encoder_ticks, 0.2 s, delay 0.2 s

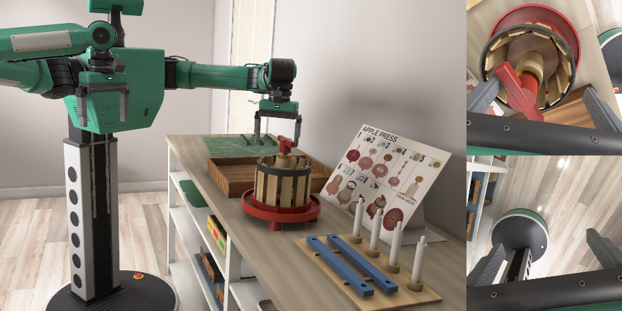R joints 119 67 -101 120 -72 98 -127, 463 -329 321, 0 0 -100, 0 -100 0, 110. L joints 91 20 -81 70 -93 99 -21, 712 104 246, 1 0 -100, -94 -33 -1, 109. Torso joints 691. Base. Camera 1412 -972 530, -61 75 -26, 77 64 5
3401,2809,904,3415,1225,3165,609,110,3080,2278,1131,2842,987,3172,1806,109,691,0,0,2048

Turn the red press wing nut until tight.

3401,2809,904,3416,1226,3165,609,110,3075,2268,1133,2921,992,3175,1940,109,691,0,0,2048
